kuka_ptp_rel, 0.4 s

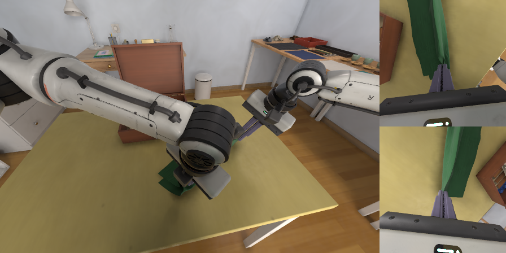R joints 98 53 -95 106 -88 69 -82, 514 -183 63, 25 25 -94, 65 67 35, 3. L joints 106 8 -99 117 88 -87 63, 353 1 55, 28 9 -96, -68 -69 -26, 2. Torso joints 216. Base. Head 0 42. Camera 154 0 432, 74 0 -67, 0 -100 0

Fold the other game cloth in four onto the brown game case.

R: PTP_REL {A1 -1.35, A2 1.51, A3 -1.95, A4 1.88, A5 -2.03, A6 -0.98, A7 0.47}
R: GRIP(1.8)
L: PTP_REL {A1 -2.72, A2 -0.20, A3 -0.81, A4 0.33, A5 -1.79, A6 2.58, A7 1.34}
L: GRIP(0.0)
SET_torso({t1 2.3})
